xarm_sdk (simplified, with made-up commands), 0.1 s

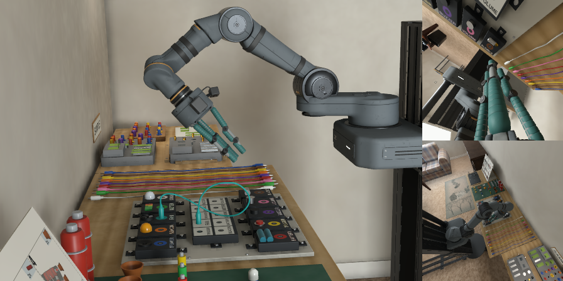R 447 47 129, -65 13 -75, 73 -16 -67, 23. Camera 596 1640 515, -5 -98 -21, -100 6 -3
arm.set_servo_cartesian([447.0, 46.6, 129.1, -138.2, 0.4, 78.3])
arm.set_gripper_position(152)

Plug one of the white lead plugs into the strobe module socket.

arm.set_servo_cartesian([436.8, 14.0, 117.4, -131.4, 0.7, 84.4])
